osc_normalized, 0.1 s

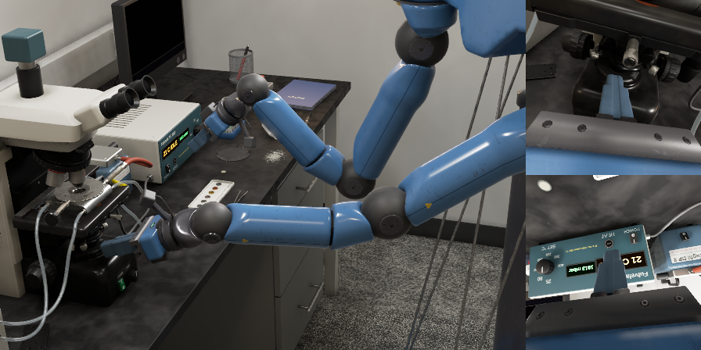R 493 -552 98, 49 -51 -71, 72 69 0, 0. L 816 -169 98, 75 -57 -34, -60 -80 -1, 0. Camera 1102 1190 904, -37 -82 -44, -90 43 -3

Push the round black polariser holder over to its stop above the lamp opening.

[0.000, 0.000, 0.000, 0.000, 0.000, 0.000, 1.00, -0.006, -0.023, -0.004, 0.000, 0.000, 0.000, 0.99]
